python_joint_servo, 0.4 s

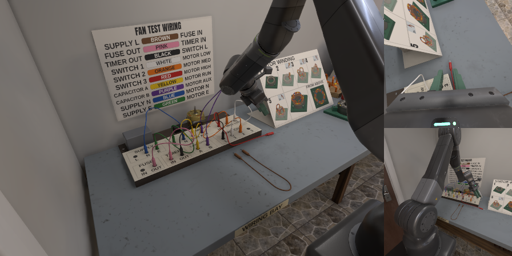R joints -1 48 84 -40 59 -51, 594 -163 949, -6 -55 -83, -97 22 -7, 24. Torso joints 480. Base. Camera 29 431 1335, 78 -38 -49, -48 -88 -9
arm.servo_j([-0.018, 0.837, 1.475, -0.690, 1.034, -0.885])
arm.gripper.move(0.024)
torso.move(0.480)
base.move(0.000, 0.000, 0.000)

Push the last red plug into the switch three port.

arm.servo_j([-0.051, 0.955, 1.483, -0.803, 1.041, -0.818])
